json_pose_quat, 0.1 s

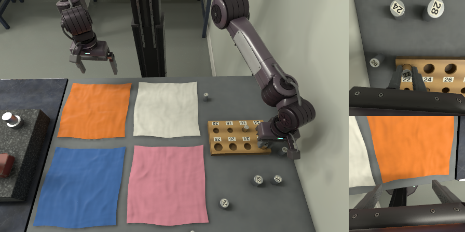R 339 -121 1023, 0 0 -100, 0 -100 0, 110. L 571 482 944, 0 -1 -100, 0 -100 1, 21. Base. Camera 859 180 1626, -49 -2 -87, -5 100 1
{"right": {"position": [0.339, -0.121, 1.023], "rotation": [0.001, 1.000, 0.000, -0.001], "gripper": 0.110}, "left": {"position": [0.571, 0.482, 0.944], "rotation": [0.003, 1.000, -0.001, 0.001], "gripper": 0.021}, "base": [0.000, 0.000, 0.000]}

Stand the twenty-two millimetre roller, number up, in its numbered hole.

{"right": {"rotation": [0.000, 1.000, 0.000, -0.001]}, "left": {"position": [0.572, 0.482, 0.941], "rotation": [0.002, 1.000, 0.000, 0.001], "gripper": 0.009}}
